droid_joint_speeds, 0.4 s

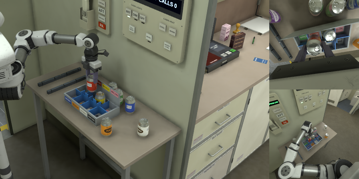R joints -62 99 78 115 77 98 117, 672 28 155, 0 1 -100, 14 -99 -1, 51. Torso joints 631. Base. Camera -72 -1359 1152, 49 67 -56, 82 -57 4

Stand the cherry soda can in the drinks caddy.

[-0.01, -0.06, 0.08, 0.04, 0.08, -0.06, -0.01, 0.62, 0.000, 0.000, 0.000, 0.000]
